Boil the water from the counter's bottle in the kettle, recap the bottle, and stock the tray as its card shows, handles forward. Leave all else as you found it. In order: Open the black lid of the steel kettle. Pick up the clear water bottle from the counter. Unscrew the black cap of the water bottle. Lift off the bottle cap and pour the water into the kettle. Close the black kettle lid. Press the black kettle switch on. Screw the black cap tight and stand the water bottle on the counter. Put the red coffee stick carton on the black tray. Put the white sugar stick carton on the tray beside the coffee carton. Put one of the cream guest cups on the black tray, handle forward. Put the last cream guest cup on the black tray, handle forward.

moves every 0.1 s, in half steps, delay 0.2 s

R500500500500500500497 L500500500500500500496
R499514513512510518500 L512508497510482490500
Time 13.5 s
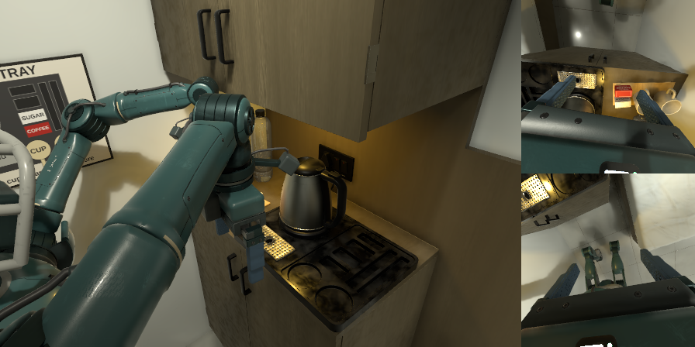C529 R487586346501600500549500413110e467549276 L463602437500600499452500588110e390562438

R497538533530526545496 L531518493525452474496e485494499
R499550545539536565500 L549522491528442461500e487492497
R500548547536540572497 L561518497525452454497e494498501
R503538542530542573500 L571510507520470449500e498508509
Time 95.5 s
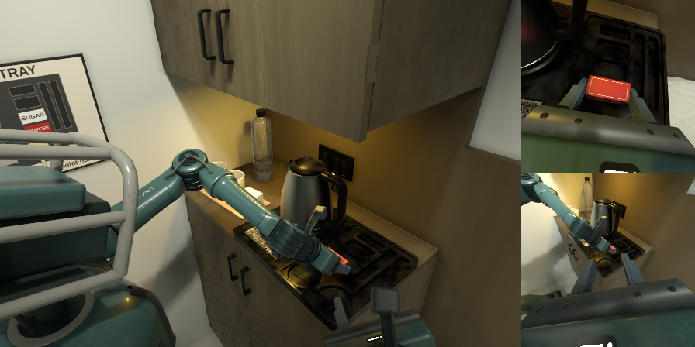C529 R531596332506532595595468505046e508610215 L539647402557571541558500419075e453593428

hold
hold
L488478490
L474456483
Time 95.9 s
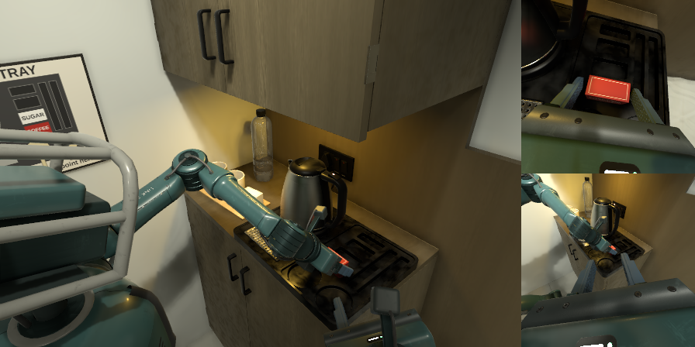C529 R531596332506532595595468505046e508610215 L539647402557571541558500419086e453593427

L465448487e478462505
L459454499500498502497
L444458524502496502500
L432464547502494500497
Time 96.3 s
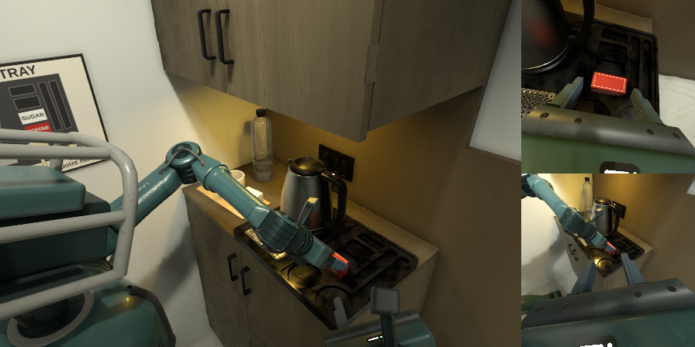C529 R531596332505532595595468505046e508610215 L534638400557571541558500419085e450588428

L424468565500492500500
L419472573500492500497
L421478578500492500500e401498546
L424484584500492500500e398504540
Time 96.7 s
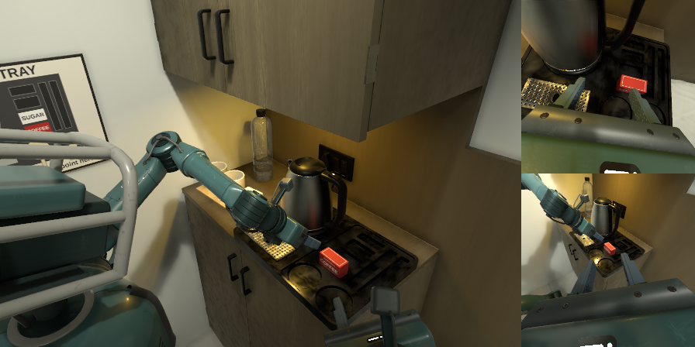C529 R531596332505532595595468505046e508610215 L518630410556571544562500421077e437584436

L427488587500492500500
L429492589502492500500
L433498588502492500500
L437502587500492500500
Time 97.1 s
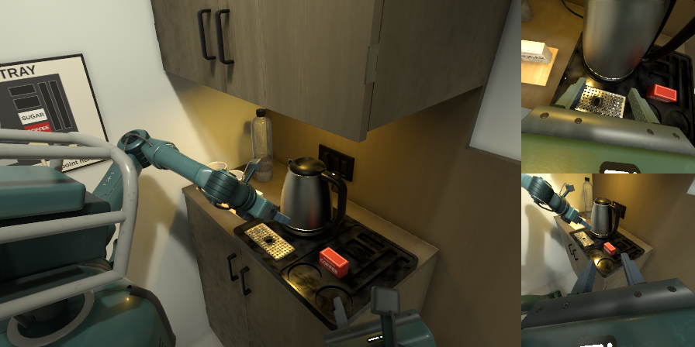C529 R531596332505532595595468505046e508610215 L504627426554570546566500424077e414586445

L443506588500492500500e415530506
L449512585502492500500
L455516583502492500500
L458524581500494500500
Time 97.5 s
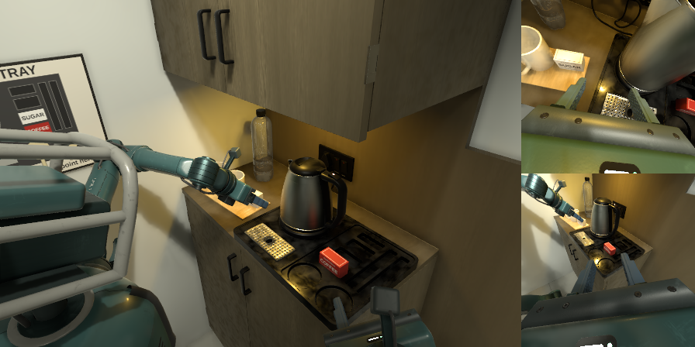C529 R531596332505532595595468505046e508610215 L488628447551569550570500429077e394593449

L464524571502494500500
L472520559502494500500
L482512541
L489508525500496500500
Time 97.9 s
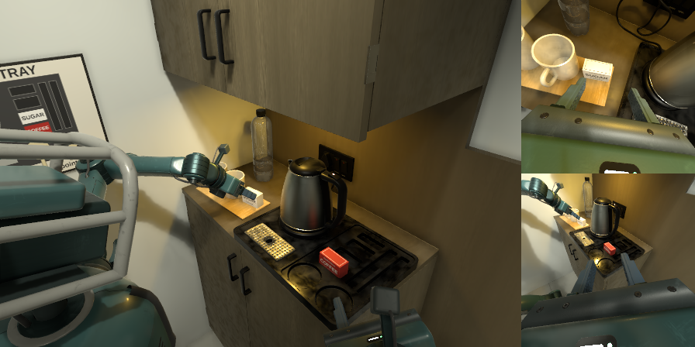C529 R531596332505532595595468505046e508610215 L480632464549569554574500432077e381601448

L494504511
L497502505
hold
hold
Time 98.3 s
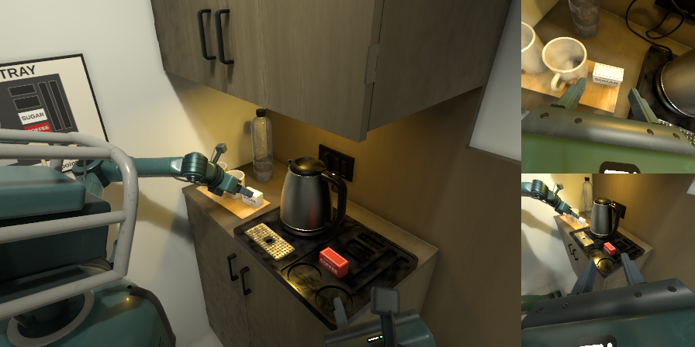C529 R531596332506532595595468505046e508610215 L477634469548569555575500434077e377603448

hold
L514518515
L525536529
L528542533
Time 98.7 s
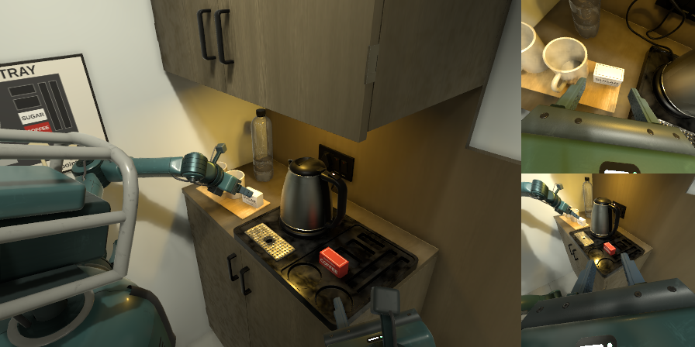C529 R531596332506532595595468505046e508610215 L478634469548568555575500434077e377604448

L525538529
L522530524e517496504
L516524519e515494503
L511516514
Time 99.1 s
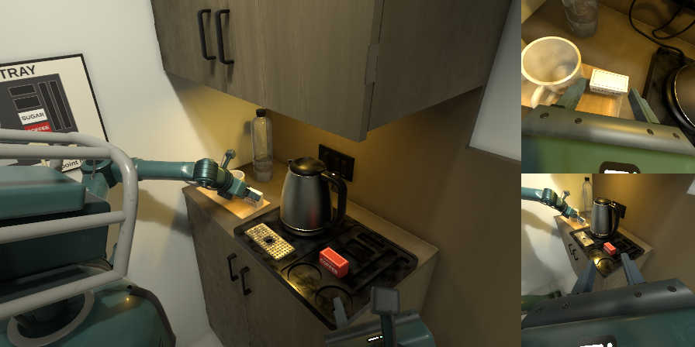C529 R531596332506532595595468505046e508610215 L483643476548569555575500434077e382604449

L508512509500502500500
hold
L500502502
hold
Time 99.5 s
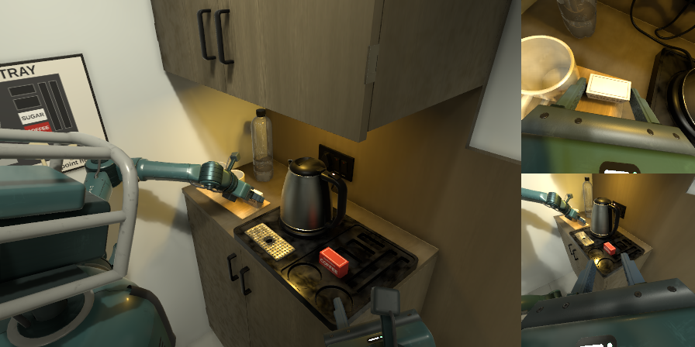C529 R531596332506532595595468505046e508610215 L486646478548569554575500433077e385603449

L500500500500500500497
hold
L500500500500500500497
hold
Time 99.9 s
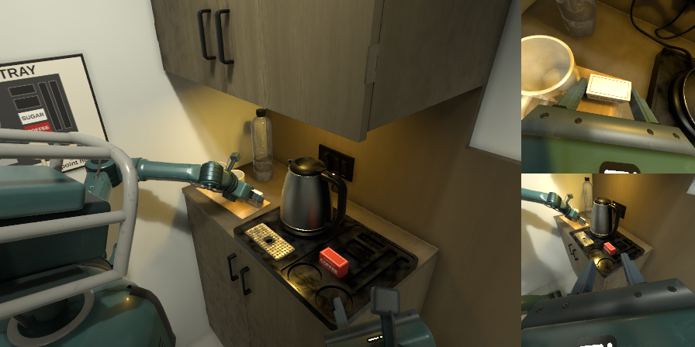C529 R531596332506532595595468505046e508610215 L486646479548569554574500433074e385603449

L500500500500500500497
hold
L500500500500500500497
hold
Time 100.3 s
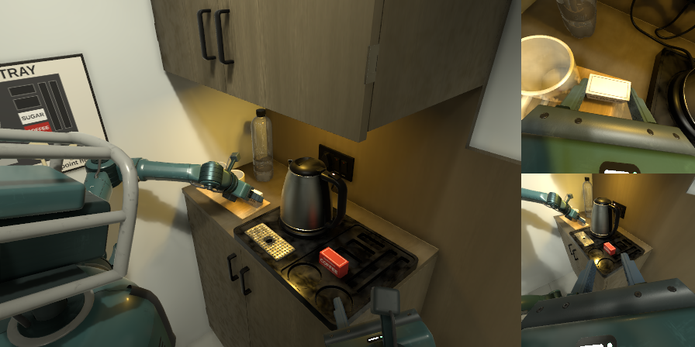C529 R531596332506532595595468505046e508610215 L486646479548569554574500433068e385603450

hold
hold
L500478498
L500454492
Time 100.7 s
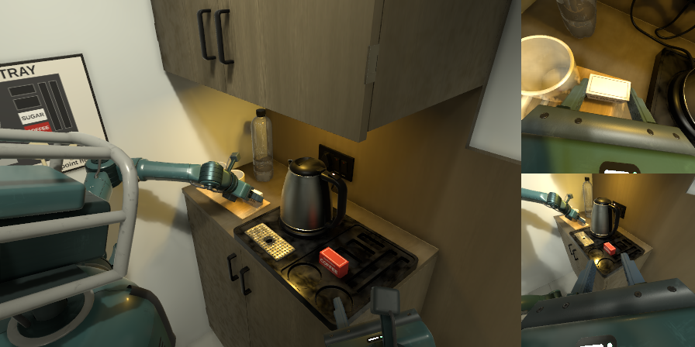C529 R531596332506532595595468505046e508610215 L486646479548569554574500433067e385603449

L504444471
L509448449500502500500
L515452425500504500500
L519454406500506500500e526468498
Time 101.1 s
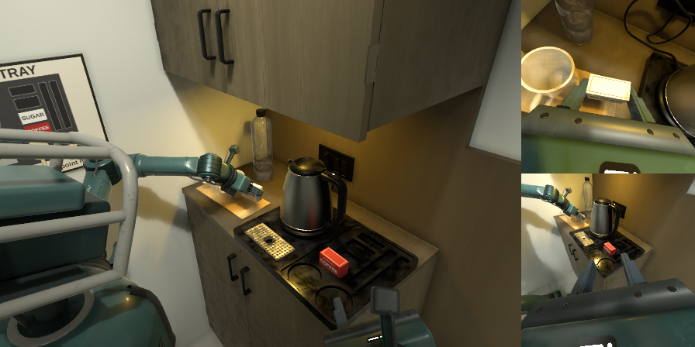C529 R531596332506532595595468505046e508610215 L486637474549569554574500433067e385602449

L526458400500506500500e540462497
L534464403500506500500e556460496
L547476404500506500500e572462495
L558482406500506500500e583458488
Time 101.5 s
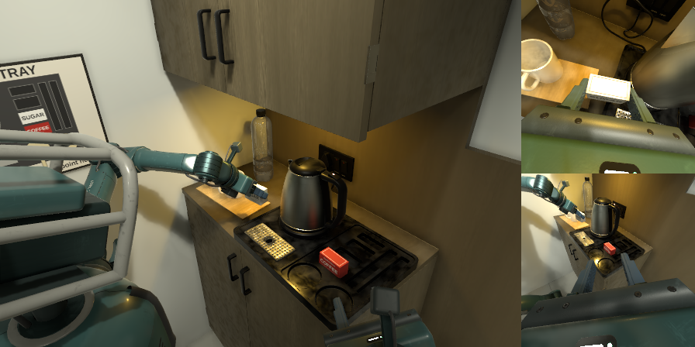C529 R531596332506532595595468505046e508610215 L491627454551568552571500430067e391596449

L567490410500506500500e594460482
L571492413500506500500e599466475
L574498415500506500500e600472468
L575500419500506500500e594478463
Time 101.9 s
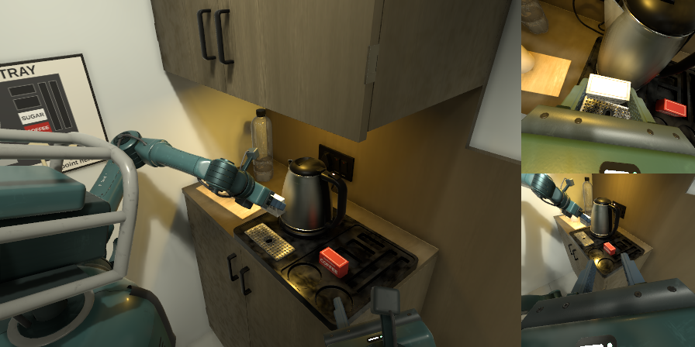C529 R531595332506532595595468505046e508610215 L504624434553568550568501427067e409587447

L577502428500506498500e588486461
L575506439500506498500e579496460
L575510449500506500500e571502460
L575516459500508500500e565508461
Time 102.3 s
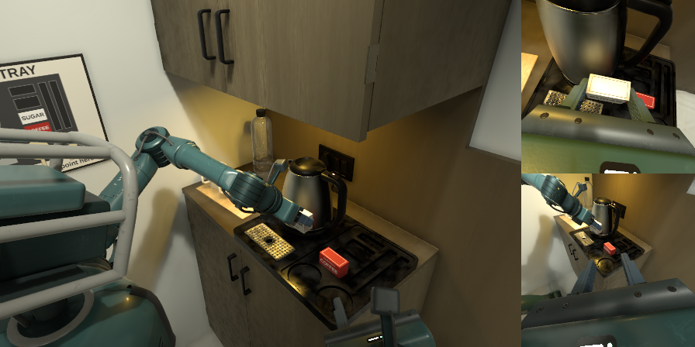C529 R531596332506532595595468505046e508610215 L521624418555569548565500424067e430582439

L575520470500508500500
L575522478500506498500
L568520481500506498500
L558518483
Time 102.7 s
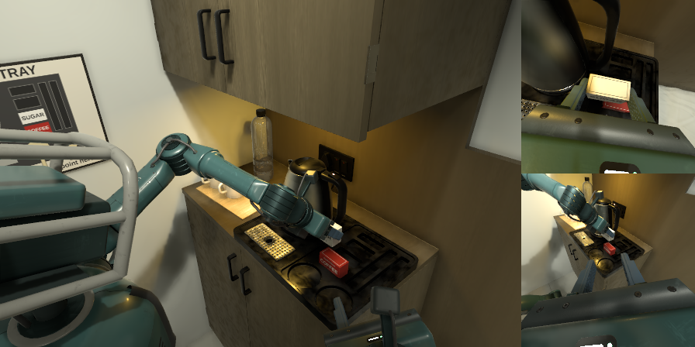C529 R531596332506532595595468505046e508610215 L537628410557569545562501421067e445583430

L541512489500504500500
L523508495
L510502500
L504500499
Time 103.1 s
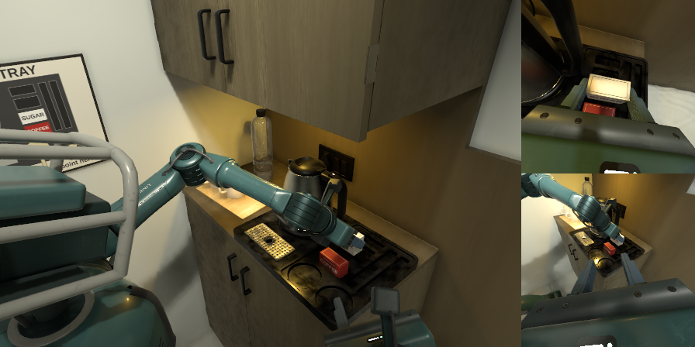C529 R531596332506532595595468505046e508610215 L548631407558569543560500420067e454587424

hold
L500500500
hold
hold
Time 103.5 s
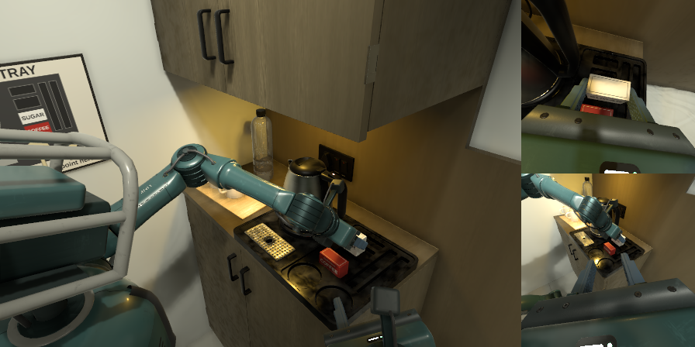C529 R531596332506532595595468505046e508610215 L549631406558569543559500419067e455588423

hold
L499518506
L501534512
L501540514
